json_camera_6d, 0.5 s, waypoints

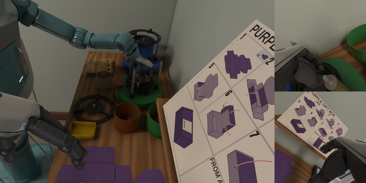R -138 93 285, 20 78 60, 97 -8 -21, 96, tips 15 -12 123, 21 106 124, 4 106 125. L 35 -57 980, -6 85 52, -96 9 -26, 7, tips 15 -31 124, 15 -62 125, 7 -44 74. Base. Camera 710, 10 -77 -63
{"right": {"position": [-0.138, 0.093, 0.285], "rotation": [0.115, -0.622, 0.775, 0.974, -0.084, -0.211], "gripper": 0.096, "thumb": [0.015, -0.012, 0.123], "index": [0.021, 0.106, 0.124], "middle": [0.004, 0.106, 0.125]}, "left": {"position": [0.035, -0.057, 0.980], "rotation": [0.272, 0.511, -0.816, -0.961, 0.092, -0.262], "gripper": 0.007, "thumb": [0.015, -0.031, 0.124], "index": [0.015, -0.062, 0.125], "middle": [0.007, -0.044, 0.074]}, "base": [0.000, 0.000, 0.000]}

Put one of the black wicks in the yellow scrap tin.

{"right": {"position": [-0.138, 0.093, 0.285], "rotation": [0.115, -0.622, 0.775, 0.974, -0.084, -0.211], "gripper": 0.096, "thumb": [0.015, -0.012, 0.123], "index": [0.021, 0.106, 0.124], "middle": [0.004, 0.106, 0.125]}, "left": {"position": [0.033, -0.040, 0.994], "rotation": [0.270, 0.510, -0.817, -0.961, 0.094, -0.259], "gripper": 0.009, "thumb": [0.015, -0.030, 0.125], "index": [0.015, -0.062, 0.125], "middle": [0.007, -0.044, 0.074]}, "base": [0.000, 0.000, 0.000]}
